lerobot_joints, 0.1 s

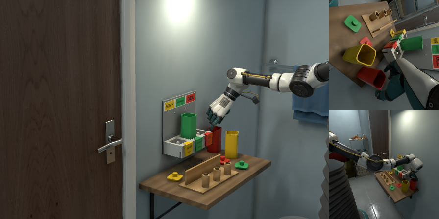R joints 34 47 46 65 -68 -107, 489 -627 123, 31 -40 -86, 50 84 -22, 41, tips 15 9 124, 15 85 126, 6 44 74, -10 40 66, -21 39 60. Torso joints 452. Base. Camera 523 1442 753, 9 -96 -26, -100 -9 1
{"j1.pos": 34.1, "j2.pos": 46.6, "j3.pos": 46.4, "j4.pos": 64.6, "j5.pos": -68.1, "j6.pos": -107.2, "grip.pos": 42, "thumb_x.pos": 14.9, "thumb_y.pos": 8.7, "thumb_z.pos": 124.4, "index_x.pos": 14.5, "index_y.pos": 85.2, "index_z.pos": 125.6, "middle_x.pos": 6.0, "middle_y.pos": 43.8, "middle_z.pos": 74.0, "ring_x.pos": -10.1, "ring_y.pos": 40.2, "ring_z.pos": 65.8, "little_x.pos": -21.3, "little_y.pos": 38.7, "little_z.pos": 59.9, "t1.pos": 451.6, "forward.pos": 0.0, "left.pos": 0.0, "turn_left.pos": 0.0}

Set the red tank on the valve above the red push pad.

{"j1.pos": 35.9, "j2.pos": 45.4, "j3.pos": 42.0, "j4.pos": 63.8, "j5.pos": -66.6, "j6.pos": -109.9, "grip.pos": 37, "thumb_x.pos": 14.9, "thumb_y.pos": 12.6, "thumb_z.pos": 124.4, "index_x.pos": 14.5, "index_y.pos": 81.4, "index_z.pos": 125.6, "middle_x.pos": 6.0, "middle_y.pos": 43.9, "middle_z.pos": 73.7, "ring_x.pos": -10.2, "ring_y.pos": 40.3, "ring_z.pos": 65.8, "little_x.pos": -21.0, "little_y.pos": 38.7, "little_z.pos": 59.9, "t1.pos": 451.6, "forward.pos": 0.1, "left.pos": -0.1, "turn_left.pos": 0.0}
